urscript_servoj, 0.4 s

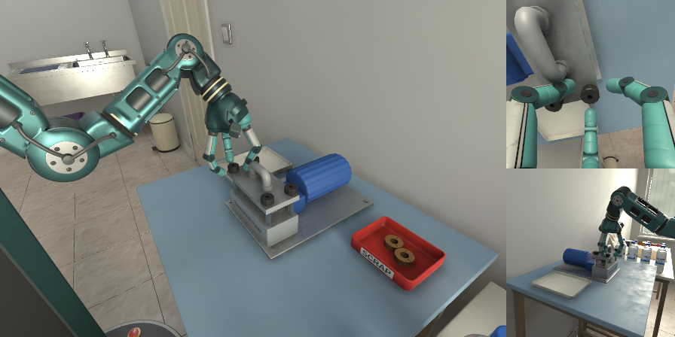R joints -60 21 100 -32 -94 -135, 352 351 135, 0 0 -100, -100 -8 0, 48, tips 0 -32 152, 28 16 152, -28 16 152. Torso joints 781. Base. Camera 590 -107 435, -32 79 -52, 94 34 -6
servoj([-1.0388, 0.3745, 1.7366, -0.5505, -1.6475, -2.3624])
rq_move(173)
set_thumb([0.000, -0.032, 0.152])
set_index([0.028, 0.016, 0.152])
set_middle([-0.028, 0.016, 0.152])
set_torso([0.781])
set_base([0.000, 0.000, 0.0000])

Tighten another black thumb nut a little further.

servoj([-1.0393, 0.3875, 1.7875, -0.5547, -1.7022, -2.3956])
rq_move(167)
set_thumb([0.000, -0.035, 0.152])
set_index([0.030, 0.017, 0.152])
set_base([0.000, 0.000, -0.0001])
